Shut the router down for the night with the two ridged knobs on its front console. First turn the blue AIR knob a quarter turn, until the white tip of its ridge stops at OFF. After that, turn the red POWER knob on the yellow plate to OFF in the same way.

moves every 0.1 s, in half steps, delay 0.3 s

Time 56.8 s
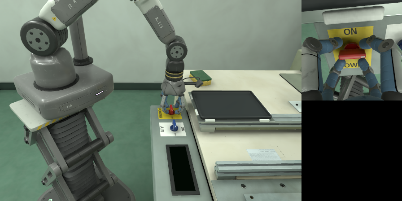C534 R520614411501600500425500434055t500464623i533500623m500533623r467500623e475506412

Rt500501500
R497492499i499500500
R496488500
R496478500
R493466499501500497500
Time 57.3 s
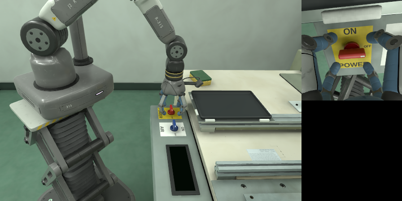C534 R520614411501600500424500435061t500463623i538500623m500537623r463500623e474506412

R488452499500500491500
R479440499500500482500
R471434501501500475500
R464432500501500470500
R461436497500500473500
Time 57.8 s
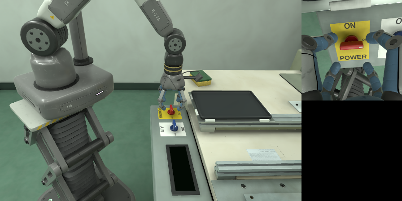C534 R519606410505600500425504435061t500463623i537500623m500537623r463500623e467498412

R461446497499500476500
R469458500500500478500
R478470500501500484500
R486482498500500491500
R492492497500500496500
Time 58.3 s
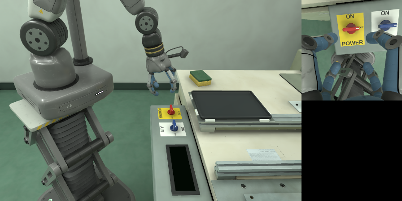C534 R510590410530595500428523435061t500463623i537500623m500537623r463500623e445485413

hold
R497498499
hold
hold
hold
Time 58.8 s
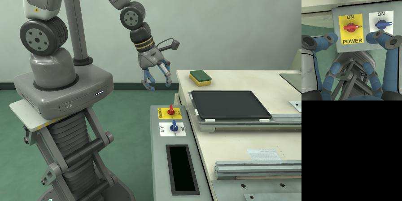C534 R508587410536593500430527435061t500463623i537500623m500537623r463500623e441483413

hold
hold
hold
hold
hold
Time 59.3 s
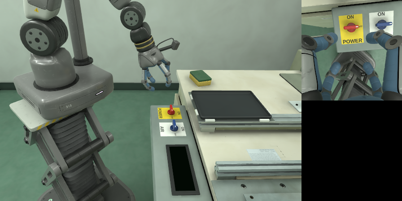C534 R508587410536593500430527435061t500463623i537500623m500537623r463500623e441483413

hold
hold
hold
hold
hold
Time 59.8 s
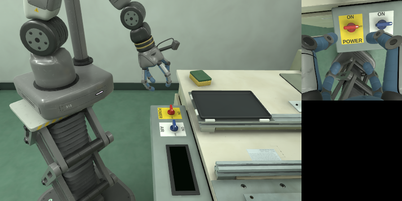C534 R508587410536593500430527435061t500463623i537500623m500537623r463500623e441483413

hold
hold
hold
hold
hold
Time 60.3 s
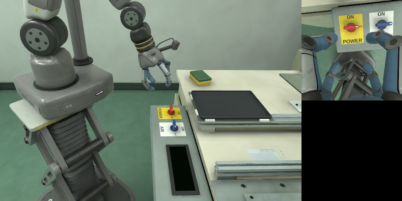C534 R508587410536593500430527435061t500463623i537500623m500537623r463500623e441483413

done
